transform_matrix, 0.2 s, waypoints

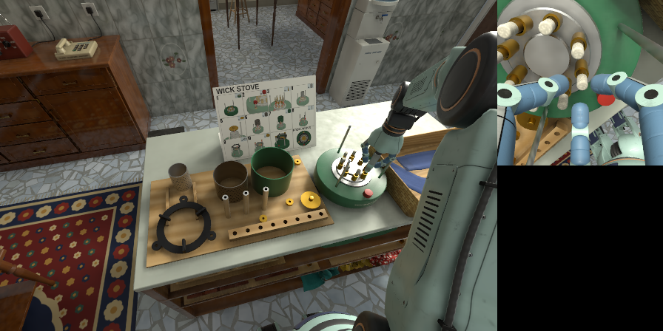R 435 -311 966, 0 0 -100, -98 -18 0, 25, tips 0 -21 146, 18 10 146, -18 10 146. Base. Head -12 50. Camera 47 194 1534, 63 -13 -77, -21 -98 0
matrix: 0.182 -0.983 -0.003 0.435 -0.983 -0.182 0.000 -0.311 0.000 0.003 -1.000 0.966; gripper: 0.025; thumb: 0.000 -0.021 0.146; index: 0.018 0.010 0.146; middle: -0.018 0.010 0.146
base: 0.000 0.000 0.000
head: -0.211 0.872

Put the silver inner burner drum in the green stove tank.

matrix: 0.182 -0.983 -0.003 0.435 -0.983 -0.182 0.000 -0.309 0.000 0.003 -1.000 1.011; middle: -0.017 0.011 0.146
